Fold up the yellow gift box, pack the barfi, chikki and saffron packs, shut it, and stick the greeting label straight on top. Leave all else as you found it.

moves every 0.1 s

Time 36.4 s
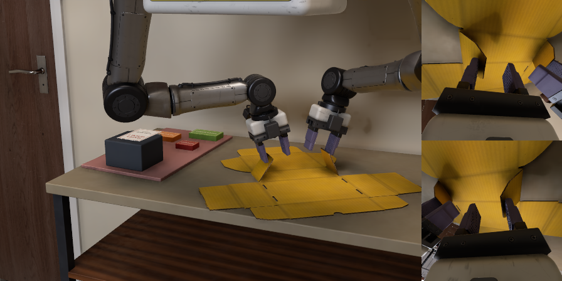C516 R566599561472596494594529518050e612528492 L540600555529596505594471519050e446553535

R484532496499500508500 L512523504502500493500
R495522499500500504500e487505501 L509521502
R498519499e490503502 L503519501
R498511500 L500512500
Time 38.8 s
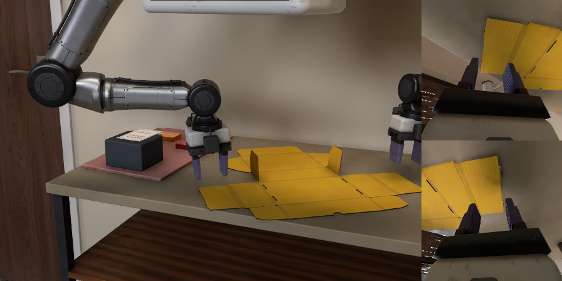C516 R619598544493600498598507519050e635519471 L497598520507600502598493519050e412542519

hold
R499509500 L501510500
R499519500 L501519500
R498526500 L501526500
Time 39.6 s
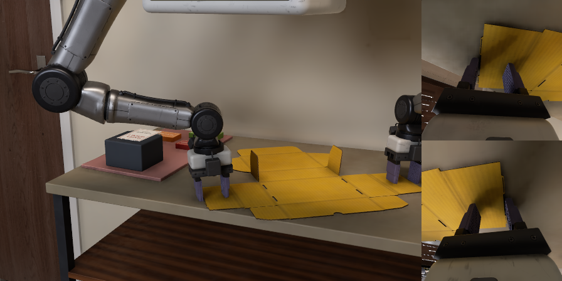C516 R618612544493600498598507519050e629525474 L498612520507600502598493519050e415544517

R496502499 L504502501
R495500499 L506500501
R496500500 L506500501
R496499500
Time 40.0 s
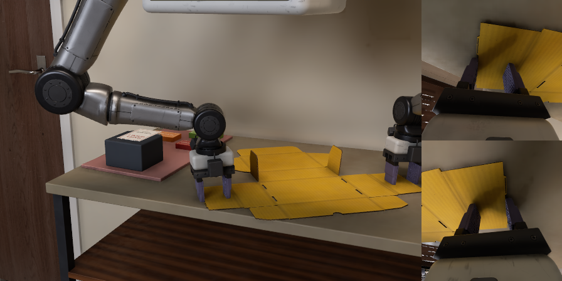C516 R617612544494600498598507519051e629526474 L499612520506600501598494519051e417545516

L505498501500500499500
R495495499 L505494501
R494490499e506494499 L505489501e500500505
R493486499 L506485502
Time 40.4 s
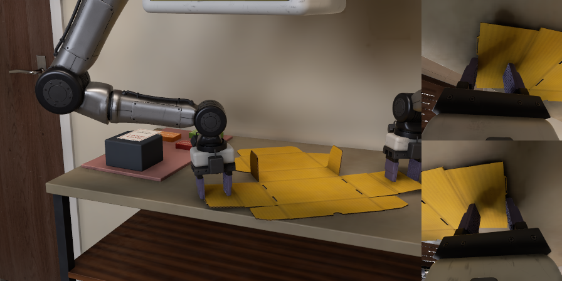C516 R617609544494600499598506519051e630524473 L499609520505600501598495519051e417545517

R491484499 L509482503
R487482498 L512480503
R484481497 L515479503
R481482496 L519480504
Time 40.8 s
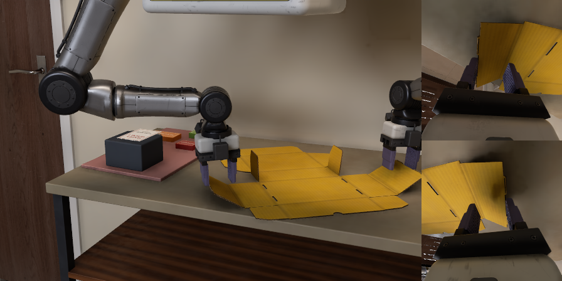C516 R614601543495600499598505519051e634521471 L502601521505600501598495519051e418546518

R477483496 L522482504
R474486495500499502500 L525485505
R471489494 L528488506
R470494493 L529493506
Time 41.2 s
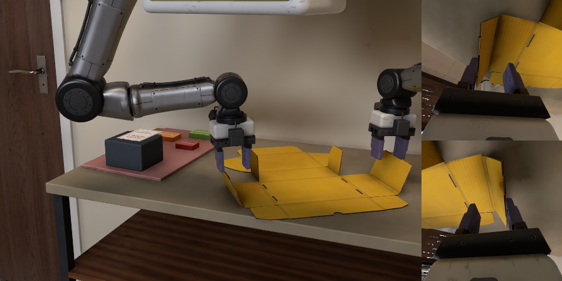C516 R605594541495600499598505519051e635520470 L511594523505600501598495519050e426550519

R472497494 L527497506
R481500496 L517500503
R493500497 L505500500
R506493493 L494493491e493497499
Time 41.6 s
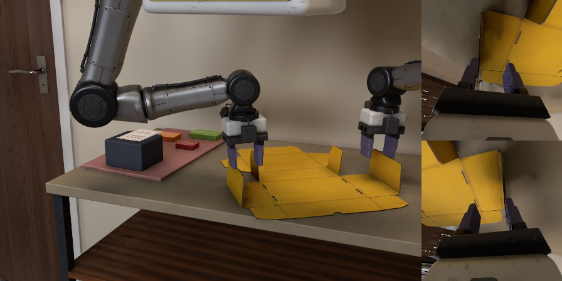C516 R599593540494600499598506520050e634521470 L517593524506600501598494519050e433553519

R515486485 L490485480e489496494
R517487470 L498488466
R511495457 L510496456
R504504448e515493459 L518504450
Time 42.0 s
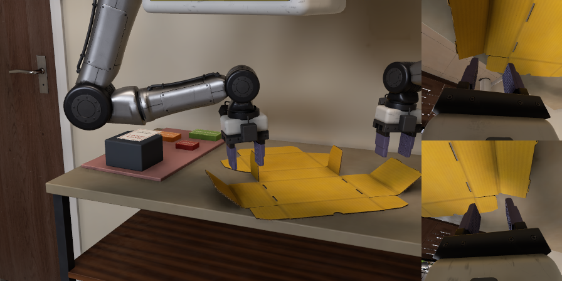C516 R605589526493600499598507520050e640518459 L517589509507600501598493519050e432554513

R501510451e511495463 L519509454
R497519467 L517519471
R493526483 L513526488
R493520495 L506519498
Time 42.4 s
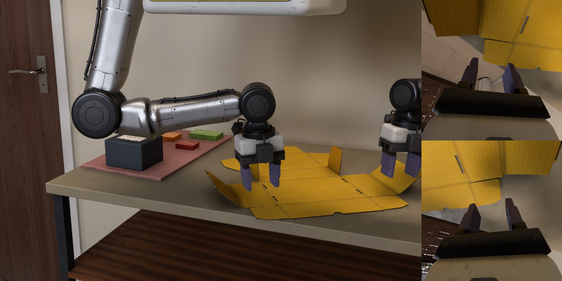C516 R603598514493600499598507520050e642518449 L524598498506600502598493519050e439556504

L502507500
hold
R501500500
R500502500 L499502501
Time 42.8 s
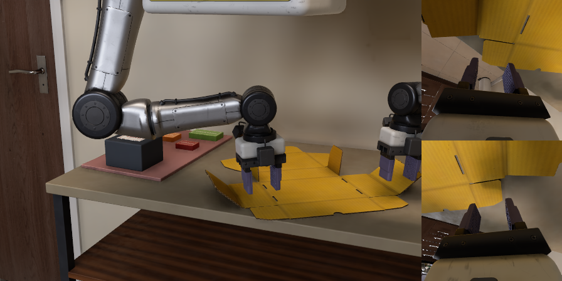C516 R603598514493600499598507520050e641519449 L524598498507600501598493519050e439557504

R500509500 L500509501
R500518501 L501518501e501500504
R499525501 L503525501e503500504
R499527502 L502527501e503501502
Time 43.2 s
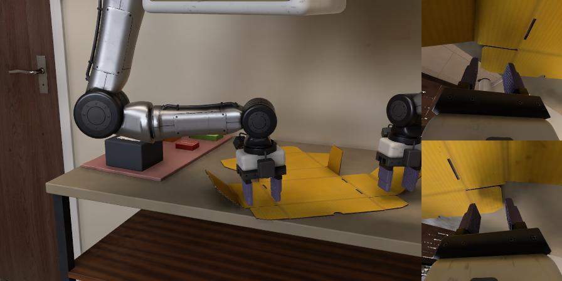C516 R602606514493600499598507520050e639522450 L524606499507600501598493519050e440557505

R499523500 L502523500e503501500
R499517499 L502516500e503501500
R497508499 L504508501e504501501
R496502499 L505502502
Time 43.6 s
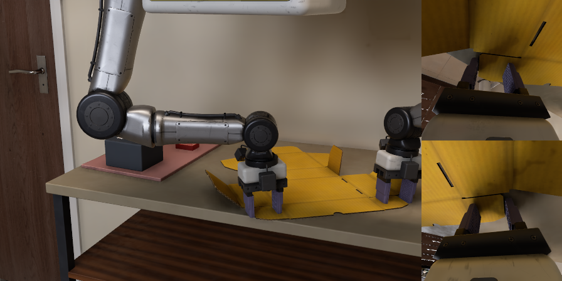C516 R602612514493600499598507520050e636525451 L525612499507600501598493519050e441557505

R495500499 L505500502
R496499499 L505500502
R495499499 L505499501
R495499499 L505498501
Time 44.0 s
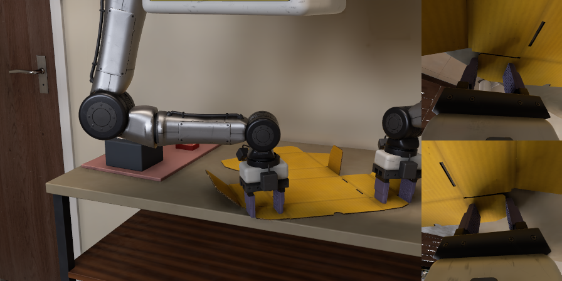C516 R601612514494600499598506519051e636525451 L526612499505600501598495519051e442557505

R495496499 L505494501
R494491499 L506490502
R493487499 L507486502
R491485499 L509483502
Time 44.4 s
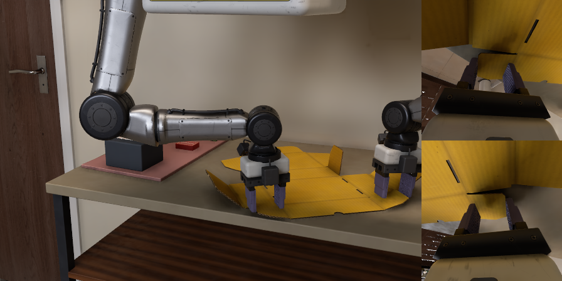C516 R601608514495600499598505519051e637524451 L526608499505600501598495519051e443557505

R489484498 L511482503
R486483497 L514482503
R482484496499500504500 L518482504501500496500
R478484495499499506500 L521482505501500494500
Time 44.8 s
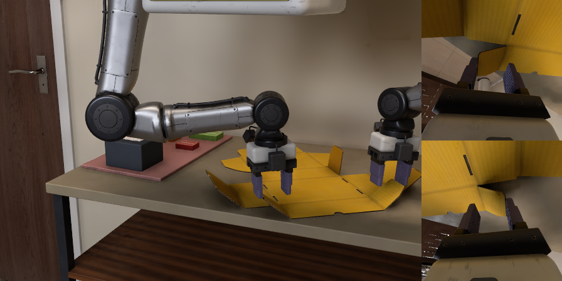C516 R597600513494600499598507519052e639522450 L530600500506600501598494519051e446558504

R474486494498499509500 L526485506502500491500e512502505
R470490493498499511500 L529489507503500489500e512502506
R466496493498500512500 L532496507503500487500e513503505
R464502492497500513500 L533503508503500488500
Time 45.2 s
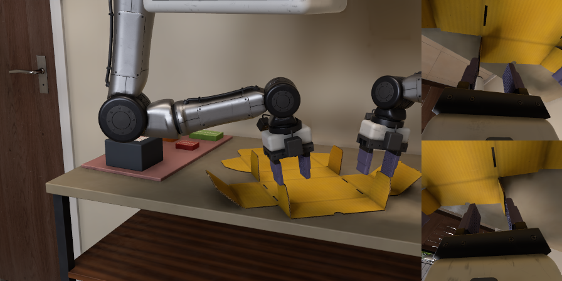C516 R587594511483598497597518519050e639522449 L543594502519598504596480519049e451559506

R463512492497499513500 L530514507502500489500
R465522492498499512500 L524523506502500489500
R473532494498500510500e487516502 L514529503502500492500
R483533496498500508500e488513503 L511524503502500493500
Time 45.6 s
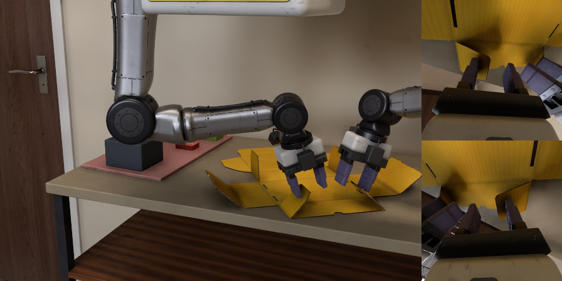C516 R574602509469595493593532518050e635528450 L551602504531595506593469519050e456560507

R495522499499500505500 L509521502501500495500
R499518499 L503519501
R498512499 L499512500
R499502500501500499500 L499502499
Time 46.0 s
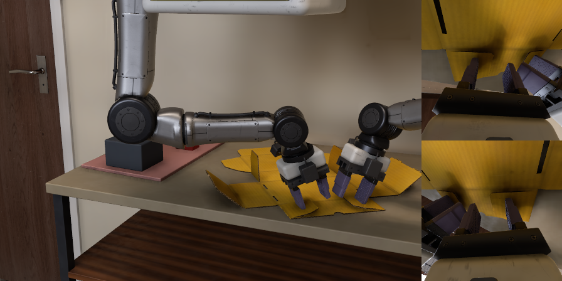C516 R574608509467594493592534518050e632530451 L553608505534594507592466518049e456560506

R501485500501500497500 L498485499499500503500e502500502
R503467500501499495500 L496467500499501506540e505501504
R506455500504493494500 L495454506500506508540e509500512
R507455498506486493500 L493453513501513509540e511500521
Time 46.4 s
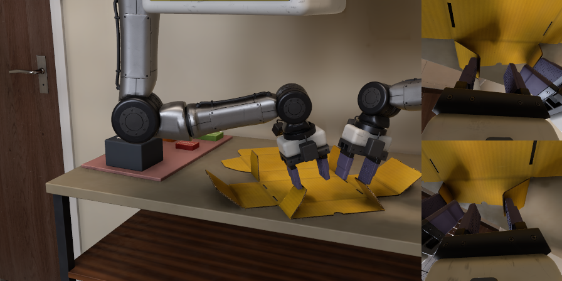C516 R576594508474596495593526525050e636526450 L551594506526596505596474513058e458560508

R507470496509477493500 L490469523503522509540e507497537
R507487494510470495500 L489488532505530508500
R505499493510466496500 L489500537505535507500
R504503493509465496500 L491504537505535507500
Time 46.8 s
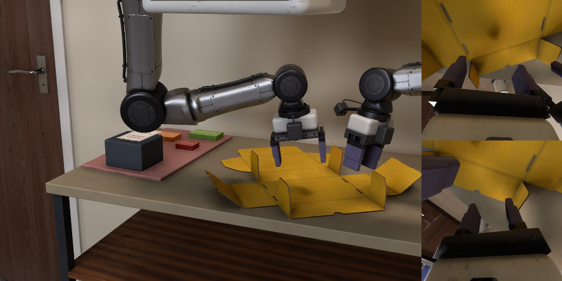C516 R578589506483599500575513565050e640520450 L547589519517599502594485470093e460558526

R501506493509465496500 L495506537504535506500
R498508493508466495500 L499508537503535506500
R494509494506466494500 L504510537502535506500
R491510495505465494500e497500517 L508512536502535506500
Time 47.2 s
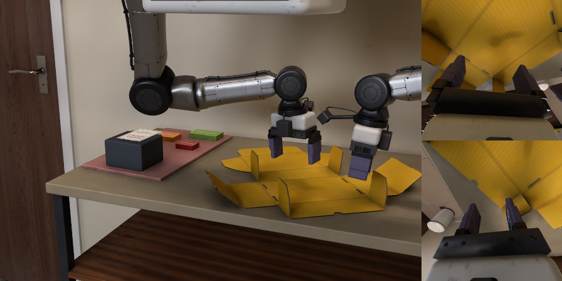C516 R577592503490599503535501594050e641519452 L548593534509600500569494428094e462551545

R488512496505465493500e495502520 L510512536502536505500
R488513496505466493500e493503521 L510512536501535505500
R487512496504470494500 L508511532501531505500
R490510497503475495500 L507509526501525504500
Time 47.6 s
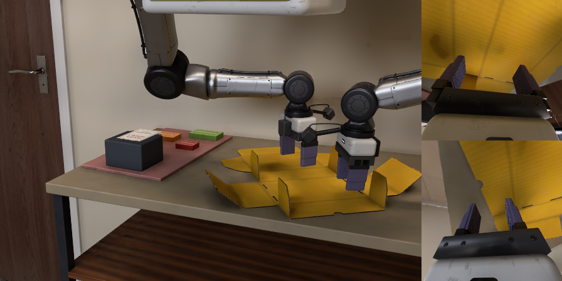C516 R572597502497600506489493599050e639520460 L552598548502600500529499404094e470544558

R494506498501486496500 L505505514501515502500
R498502499500495498500 L502502505500506501500
hold
hold
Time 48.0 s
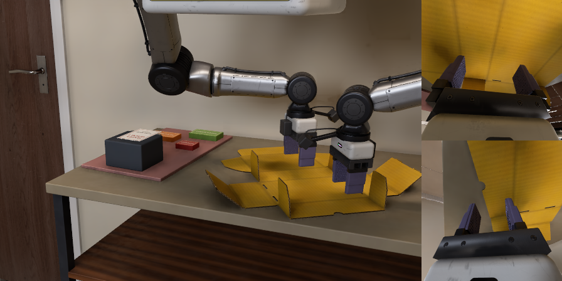C516 R571598501499600507480493598050e638520463 L553599550500600500519500402094e472542560

R500509501 L500510500
R500519501 L500520499
R499526500 L500527498
R500527500 L501527499e505503495
